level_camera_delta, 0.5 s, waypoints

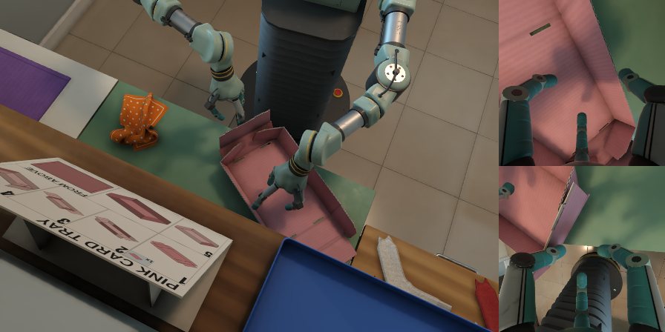R -14 1092 628, 19 94 -28, -52 33 79, 55, tips 0 -36 146, 31 18 147, -31 18 147. L 102 1127 382, -35 91 -22, -75 -42 -51, 96, tips 0 68 146, 43 -25 146, -43 -25 147. Base. Camera 1191, 3 92 39, 100 -3 0

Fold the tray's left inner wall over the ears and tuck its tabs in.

R500500500499500499501t500500500i501501500m499501500 L500500500500500500508t500514499i500500500m500500500 B501500500
